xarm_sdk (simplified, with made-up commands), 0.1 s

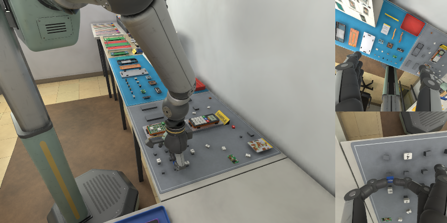R 210 -529 26, 1 -1 -100, 35 94 0, 10, tips 0 -16 129, 23 95 135, 0 11 131, -23 96 134. L 595 51 429, 0 0 -100, 0 -100 0, 126, tips 0 76 145, 23 -74 147, 0 -74 147, -23 -74 147. Base. Camera -113 -866 557, 54 63 -56, 76 -65 0
right.set_servo_cartesian([210.2, -529.3, 25.8, -179.9, 0.9, 159.2])
right.set_gripper_position(66)
right.move_thumb(0.0, -16.2, 128.8)
right.move_index(23.0, 95.0, 134.8)
right.move_middle(0.0, 11.2, 130.5)
right.move_ring(-23.0, 95.7, 134.4)
left.set_servo_cartesian([595.2, 51.0, 429.2, -179.9, 0.1, 0.0])
left.set_gripper_position(850)
left.move_thumb(0.0, 75.7, 144.9)
left.move_index(23.0, -74.0, 146.6)
left.move_middle(0.0, -74.0, 146.6)
left.move_ring(-23.0, -74.0, 146.6)
base.move(0.0, 0.0, 0.0)

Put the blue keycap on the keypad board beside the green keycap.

right.set_servo_cartesian([223.8, -502.9, 41.9, -179.8, 0.9, 159.2])
right.set_gripper_position(48)
right.move_thumb(0.0, -15.4, 128.6)
right.move_index(23.0, 94.9, 134.8)
right.move_middle(0.0, 10.1, 130.2)
right.move_ring(-23.0, 94.6, 135.0)
left.set_servo_cartesian([595.0, 51.5, 429.4, -179.9, 0.1, 0.0])
